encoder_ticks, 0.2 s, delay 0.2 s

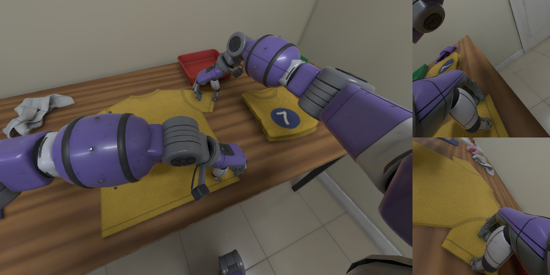R joints 96 38 -59 57 94 -64 -52, 649 -225 16, 0 0 -100, 52 85 0, 42, tips 15 18 124, 21 75 125, 4 75 125, -12 76 122. L joints 106 13 -97 115 61 -51 17, 323 -153 16, 0 0 -100, 0 100 0, 35, tips 15 -22 125, 21 -72 126, 4 -72 125, -12 -73 122. Torso joints 344. Base. Head -23 53. Camera 177 -28 435, 55 -23 -80, -38 -92 0
3136,2479,1375,2698,3112,1317,1462,42,15,18,124,21,75,125,4,75,125,-12,76,122,3249,2200,943,3354,2739,1464,2236,35,15,-22,125,21,-72,126,4,-72,125,-12,-73,122,344,0,0,2048,1791,2655

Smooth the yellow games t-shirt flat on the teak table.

3135,2473,1375,2687,3112,1318,1456,29,16,31,122,21,68,124,4,71,124,-12,69,122,3245,2204,939,3352,2737,1468,2231,25,16,-33,122,21,-64,123,4,-69,124,-12,-67,122,344,0,0,2048,1791,2653
